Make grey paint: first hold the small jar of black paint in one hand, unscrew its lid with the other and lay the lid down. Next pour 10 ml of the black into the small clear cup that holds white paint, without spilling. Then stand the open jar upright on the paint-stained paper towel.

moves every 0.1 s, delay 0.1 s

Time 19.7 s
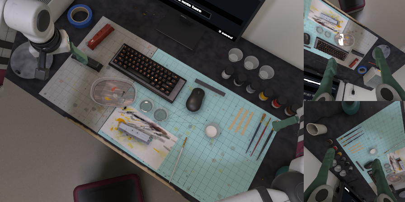C573 R611686288500600500402500480100e570626240 L443665326500600500402500480100e412626276

hold
R503504497499500498500
R508510494498501494497
R515520489496501489500
R522529484495501483500
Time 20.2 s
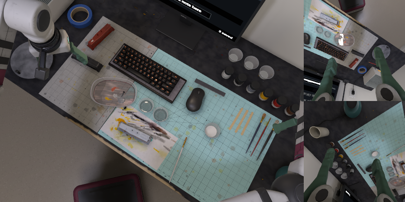C573 R613689286507600498402506480100e570626239 L443665326500600500402500480100e412626276

R525533484496500479496
R524531486498497477494
R520526493502494478500
R515520500505491479497
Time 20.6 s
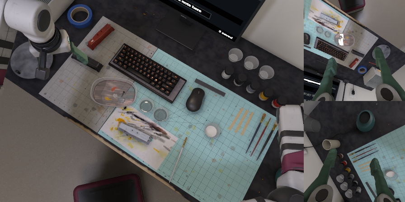C573 R624703279537593493409534477091e571636233 L443665326500600500402500480100e412626276

R509514508508488481500
R503509515511484483497
R496504522513480485500
R489499528514477488500
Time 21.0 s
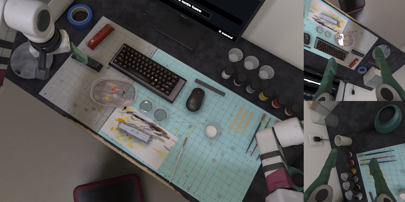C573 R627709284559579514427560467085e571644223 L443665326500600500402500480100e412626276

R482494533513475490500
R476490535512473491495
R471489535510471492500
R466489534508470493497
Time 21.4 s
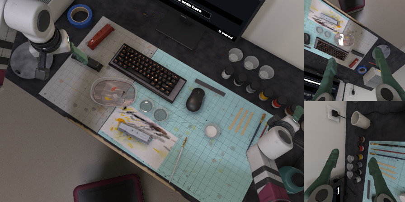C573 R618706298558564550453577456080e569648216 L443665326500600500402500480100e412626276

R462489531506470494500
R459490528504470494497
R457492524501469494500
R457495519499469494500
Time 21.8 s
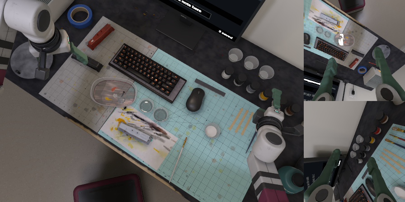C573 R602701311535555576483583447075e569648214 L443665326500600500402500480100e412626276

R462496515499473494500
R471499509498479495500
R476501505496482496500
R477502504495483495495
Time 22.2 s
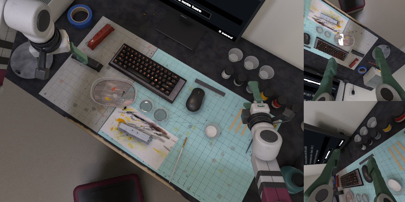C573 R587700316510556582510582443075e569647215 L443665326500600500402500480100e412626276

R474504502493479493500
R470507499491475491492
R473510494488475489500
R481512491485477487500
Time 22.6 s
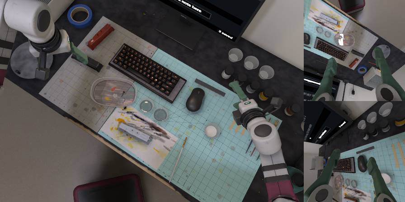C573 R575703316491565575539572442073e570646219 L443665326500600500402500480100e412626276

R491512489484480485493
R500511489484484483494
R509509491485488481500
R517505494488492480497
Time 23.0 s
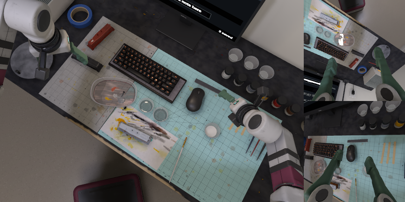C573 R572709312492583555569545443061e571642225 L443665326500600500402500480100e412626276

R523499499491497479500
R527493504495500478500
R529487511500501478500
R528481516504502479495
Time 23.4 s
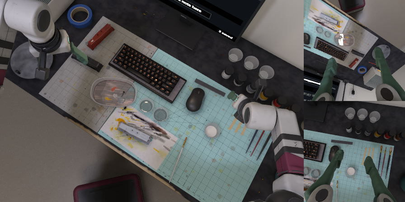C573 R583708312517587546581514443058e571638231 L443665326500600500402500480100e412626276

R525474522509502480500
R521469527513502481497
R516463531517500482500
R510459533520498484500
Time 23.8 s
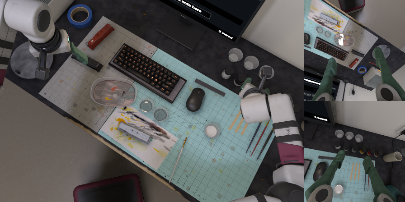C573 R594696323543570557581498441050e571635235 L443665326500600500402500480100e412626276

R504457533521497486500
R500457532520495489497
R497466525516495492500
R496478515511496495500
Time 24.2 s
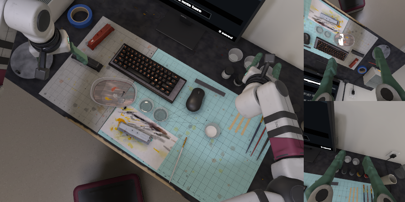C573 R596677336550541576584499445047e570632238 L443665326500600500402500480100e412626276

R498489507
R499497502
R499500500501500499500
hold
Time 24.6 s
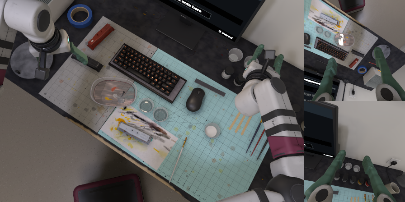C573 R595673339549535580585500447047e570632239 L443665326500600500402500480100e412626276

hold
hold
R500502500 L500502500
R500507500e500506500 L500506499e500507500
R500511500e500511500 L500511499e500513500
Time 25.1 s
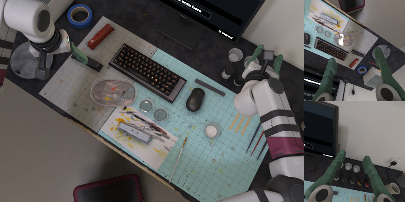C573 R595674339550534580585500447047e570633239 L443666326500600500402500480100e412626276

R500515500e500514500 L499515500e499516500
R500518500e500518500 L499519501e500518500
R500523500e500523500 L500523500e500522500
R500526500e500526500 L500526500e500525500
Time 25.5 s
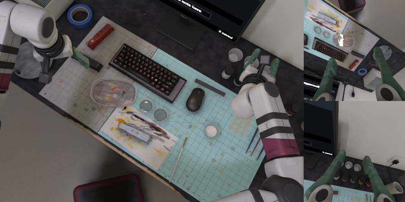C573 R595680339550534580585500447047e570639239 L443672326500600500402500480100e412633276

R500525500e500525500 L500526500e500526500
R500522500e500522500 L500522500e500523500
R499521500e500521500 L500521499e500522500
R499519499e500519500 L499519499e500520500
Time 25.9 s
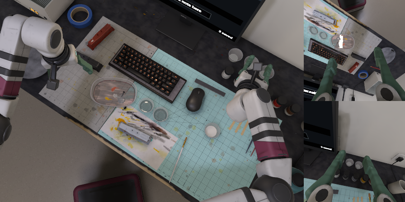C573 R595692339549534580585500447047e570651239 L443684326500600500402500480100e412644276

R499518499e500518500 L500518500e500518500
R500519500e500520500 L500519500e500519500
R500521500e500521500 L500521500e500521500
R500522500e500522500 L500522500e500522500
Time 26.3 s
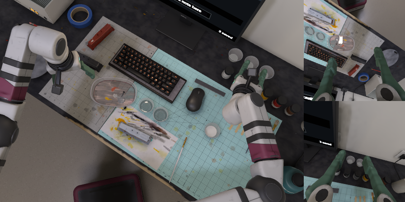C573 R595700339550534580585500447047e570660239 L443692326500600500402500480100e412653276

R500522500e500522500 L500522500e500522500
R500522500e500522500 L499522500e500522500
R500521500e500521500 L499521500e500522500
R500521500e500521500 L500521499e500522500
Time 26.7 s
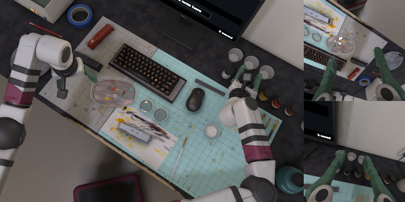C573 R595711339550534580585500447047e570670239 L443702326500600500402500480100e412663276

R500519500e500519500 L500519499e500520500
R499517500e500517500 L500518500e500518500
R499519499e500519500 L500520500e500519500
R500519499e500519500 L499519500e500519500
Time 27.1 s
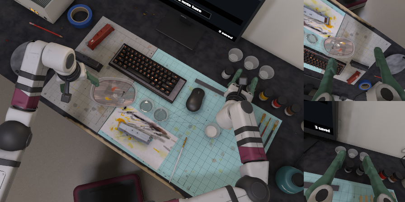C573 R595719339549534580585500447047e570678239 L443711326500600500402500480100e412672276

R500518500e500518500 L500517500e500518500
R500520500e500520500 L500519500e500520500
R500522500e500522500 L500522500e500522500
R500522500e500522500 L500523500e500523500
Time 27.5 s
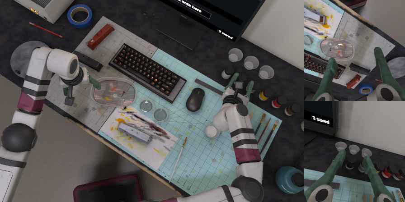C573 R595728339549534580585500447047e570687239 L443720326500600500402500480100e412680276

R500520500e500520500 L500520500e500521500
R500516500e500516500 L500516499e500518500
R499512500e500512500 L499512499e500514501
R499507499 L499508500
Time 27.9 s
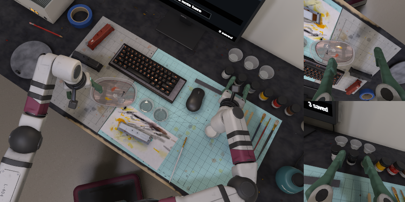C573 R595737339549534580585500447047e570696239 L443729326500600500402500480100e412689276

R500503499
L500501500
R500501500
hold
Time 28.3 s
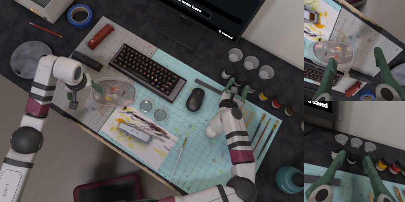C573 R595739339550534580585500447047e570698239 L443731326500600500402500480100e412691276

hold
R501504502
R503508505
R506513509
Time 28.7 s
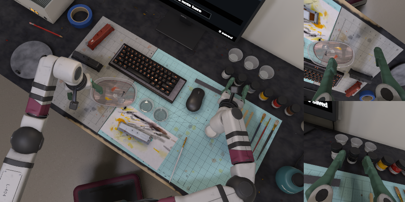C573 R595740340550534580585500447047e570699239 L443731326500600500402500480100e412691276

R508517512
R509517514 L500500500
R509515514500500500500
R507512513
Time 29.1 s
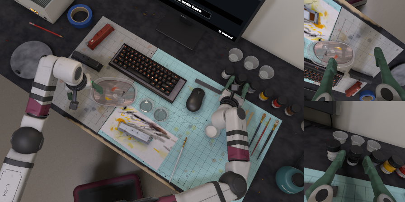C573 R599746345550534580585500447047e567710243 L443731326500600500402500480100e412692276

R506509511
R505506508
R503503505
R502501503
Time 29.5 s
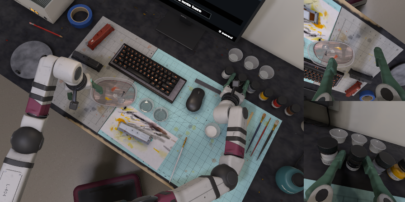C573 R601751350550534580585500447047e564716248 L443731326500600500402500480100e412692276

hold
hold
R499499499500500500460
R500499499500500500460
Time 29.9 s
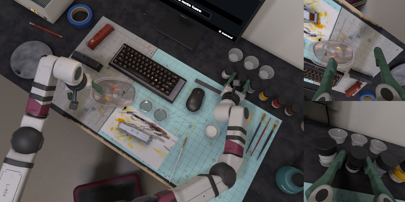C573 R602751351550534580585500447047e563716249 L443731326500600500402500480100e412691276

R500500500500500500460
hold
R500500500500500500460
R500500500500500500464
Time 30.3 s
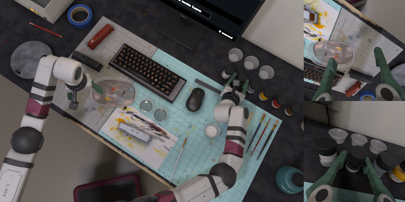C573 R602751350549534580585500447035e563716249 L443731326500600500402500480100e412691276

hold
hold
hold
hold
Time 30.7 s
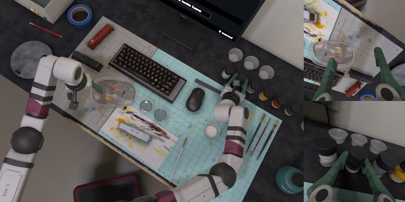C573 R602751350549534580585500447030e563716249 L443731326500600500402500480100e412691276

hold
hold
R500498500 L500499500
R500494500e501495499 L500494500e500495500
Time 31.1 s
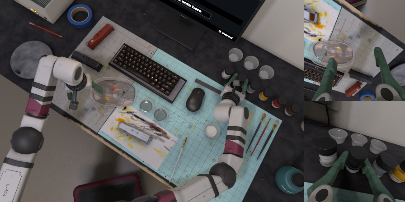C573 R602751350549534580585500447030e563716249 L443731326500600500402500480100e412691276

R500487500e501488499 L500487500e500488500
R499481499e501482499 L499481499e500482500
R499476499e501478499 L499477499e500478500
R500475499e501477499 L500476500e500476500
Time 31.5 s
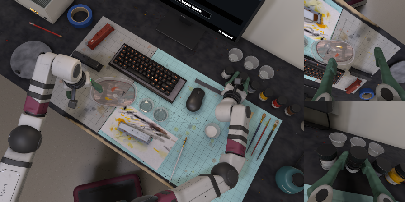C573 R602746351549534580585500447030e563711249 L443726326500600500402500480100e412686276

R500478500e500479500 L500479500e500478500
R500479500e500479500 L499479500e500480500
R499479500e500479500 L499479500e500480500
R499479499e500479500 L500480500e500480500
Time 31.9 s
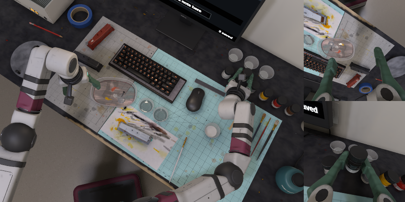C573 R602736351549534580585500447030e564702249 L443716326500600500402500480100e412676276

R500478499e500479500 L500479499e500479500
R500478500e500479500 L500479499e500479500
R500479500e500480500 L500479500e500479500
R500481500e500481500 L499481500e500481500
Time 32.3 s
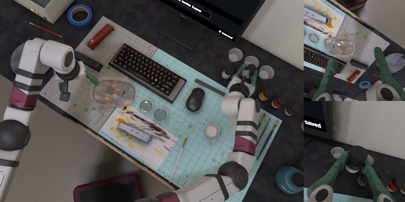C573 R602726350549534580585500447030e564692249 L443706326500600500402500480100e413667276

R500480500e500481500 L499481500e500481500
R499481500e500481500 L499482500e500481500
R499480500e500480500 L500480500e500480500
R499481500e499481500 L500481500e500482500
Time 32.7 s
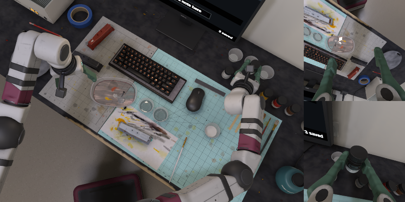C573 R602718350549534580585500447030e564683249 L443698326500600500402500480100e412658276

R500485499e498484501 L500486499e500486500
R500492499e498491501 L500493499
L500498500
hold
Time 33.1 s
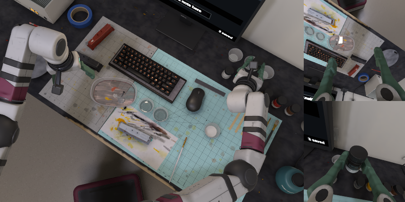C573 R602711350549534580585500447030e563677249 L443691326500600500402500480100e412652276

hold
R500499500
hold
R494499499500498500500 L498502500500501499495
